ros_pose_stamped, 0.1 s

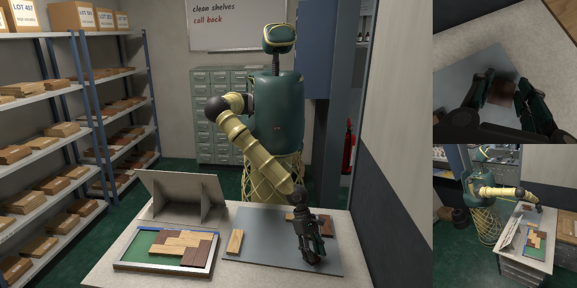R 872 78 48, 38 26 -89, 56 -83 0, 48. Base. Camera 1777 -174 860, -93 -10 -36, -9 99 -5
pose: {position: {x: 0.8722, y: 0.0781, z: 0.0483}, orientation: {x: -0.928, y: -0.286, z: -0.227, w: 0.070}}
gripper: {position: 0.0482}
base: {forward: 0.0000, left: 0.0000, turn_left: 0.000}

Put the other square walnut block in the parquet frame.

pose: {position: {x: 0.8724, y: 0.0779, z: 0.0571}, orientation: {x: -0.928, y: -0.286, z: -0.228, w: 0.070}}
gripper: {position: 0.0386}
